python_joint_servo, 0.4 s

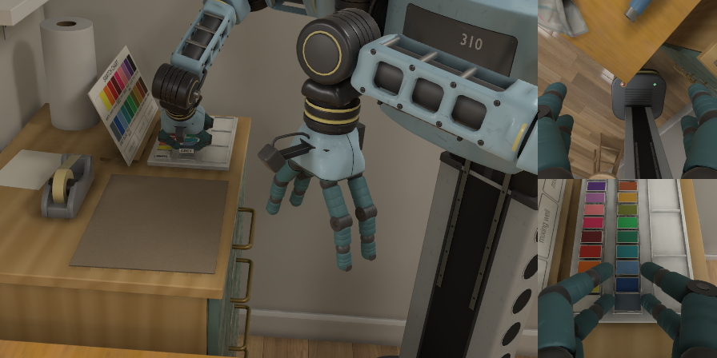R joints 82 86 -109 116 -116 104 72, 272 -494 855, -39 -51 -77, -79 61 0, 24, tips 19 -20 131, 19 20 131, -19 21 131, -19 -21 131. L joints 96 35 -84 106 -82 98 -18, 431 92 1027, 0 0 -100, 0 -100 0, 112, tips 19 66 131, 19 -66 131, -19 -66 131, -19 66 131. Torso joints 685. Base. Camera 872 551 1446, -54 -68 -49, -80 59 6
right.servo_j([1.422, 1.505, -1.910, 2.029, -2.029, 1.807, 1.262])
right.gripper.move(0.024)
right.move_thumb(0.019, -0.020, 0.131)
right.move_index(0.019, 0.020, 0.131)
right.move_middle(-0.019, 0.021, 0.131)
right.move_ring(-0.019, -0.021, 0.131)
left.servo_j([1.682, 0.612, -1.465, 1.852, -1.436, 1.708, -0.316])
left.gripper.move(0.112)
left.move_thumb(0.019, 0.066, 0.131)
left.move_index(0.019, -0.066, 0.131)
left.move_middle(-0.019, -0.066, 0.131)
left.move_ring(-0.019, 0.066, 0.131)
torso.move(0.685)
base.move(0.000, 0.000, 0.000)

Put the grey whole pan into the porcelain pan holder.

right.servo_j([1.416, 1.501, -1.912, 2.021, -2.029, 1.794, 1.274])
right.gripper.move(0.025)
right.move_middle(-0.019, 0.016, 0.130)
right.move_ring(-0.019, -0.017, 0.130)
